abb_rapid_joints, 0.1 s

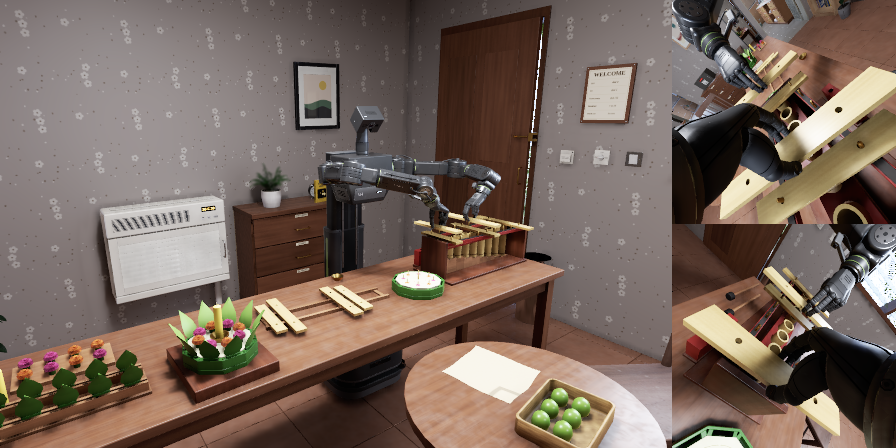R joints 100 18 -108 78 129 -49 -46, 538 40 1015, 0 0 -100, -1 100 0, 35, tips 13 16 104, 20 63 105, 5 63 105, -8 36 47, -18 35 43. L joints 88 55 -88 80 123 -75 -70, 537 256 1017, 0 0 -100, 0 100 0, 35, tips 13 -15 104, 20 -63 106, 5 -63 105, -8 -35 47, -18 -35 43. Torso joints 746. Base. Camera 1781 -1285 1488, -81 53 -25, 55 84 -1
T_ROB_R: MoveAbsJ [99.8,18.4,-107.6,77.9,128.6,-49.2,-46.1], vmax, fine, tool0;
T_ROB_R: g_MoveTo 35.2;
T_ROB_R: Set_thumb [12.9,15.5,104.4];
T_ROB_R: Set_index [19.6,63.3,105.4];
T_ROB_R: Set_middle [4.9,63.4,105.0];
T_ROB_R: Set_ring [-8.1,35.9,47.3];
T_ROB_R: Set_little [-18.1,34.7,42.8];
T_ROB_L: MoveAbsJ [87.6,55.3,-88.3,79.8,123.1,-75.0,-70.2], vmax, fine, tool0;
T_ROB_L: g_MoveTo 35.2;
T_ROB_L: Set_thumb [12.6,-15.4,104.5];
T_ROB_L: Set_index [19.7,-63.3,105.5];
T_ROB_L: Set_middle [4.9,-63.2,105.2];
T_ROB_L: Set_ring [-8.2,-35.4,47.2];
T_ROB_L: Set_little [-18.2,-34.6,43.2];
Set_torso [746.4];
Set_base [0.0,0.0,0.0];

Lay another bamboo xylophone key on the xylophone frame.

T_ROB_R: MoveAbsJ [99.8,18.6,-107.6,78.0,128.6,-49.2,-46.2], vmax, fine, tool0;
T_ROB_R: g_MoveTo 20.7;
T_ROB_R: Set_thumb [12.9,30.5,101.4];
T_ROB_R: Set_index [18.8,54.8,104.1];
T_ROB_R: Set_middle [4.9,56.4,104.0];
T_ROB_R: Set_ring [-8.2,35.6,47.6];
T_ROB_R: Set_little [-17.8,34.2,43.2];
T_ROB_L: MoveAbsJ [87.7,55.2,-88.3,80.0,123.0,-74.9,-69.9], vmax, fine, tool0;
T_ROB_L: g_MoveTo 20.7;
T_ROB_L: Set_thumb [13.1,-30.4,101.5];
T_ROB_L: Set_index [19.0,-55.9,104.4];
T_ROB_L: Set_middle [5.4,-54.8,103.1];
T_ROB_L: Set_ring [-8.3,-35.1,47.2];
T_ROB_L: Set_little [-18.0,-34.7,43.4];
Set_base [0.0,52.9,-0.1];
